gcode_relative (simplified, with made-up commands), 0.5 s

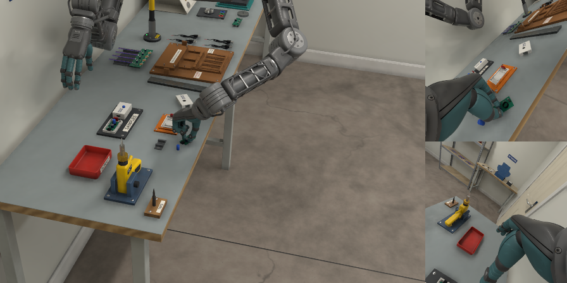R 609 -184 1038, 0 0 -100, 100 0 0, 96, tips 15 -12 123, 21 106 124, 4 106 125, -13 107 122. L 518 111 818, 0 -3 -100, 40 92 -3, 0, tips 15 -35 125, 16 -58 126, 6 -43 74, -10 -40 66. Base. Camera 1992 474 1869, -80 -15 -57, -22 98 4

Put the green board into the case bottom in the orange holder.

T2 G91 G1 X-1.3 Y-1.6 Z19.6 A0.0 B0.0 C0.2 S0.0
T2 M100 (thumb) 0.5 -5.5 -1.1
T2 M100 (index) 1.3 4.8 -1.2
T2 M100 (middle) 0.0 -0.1 -3.6
T2 M100 (ring) 0.0 -0.1 -2.9
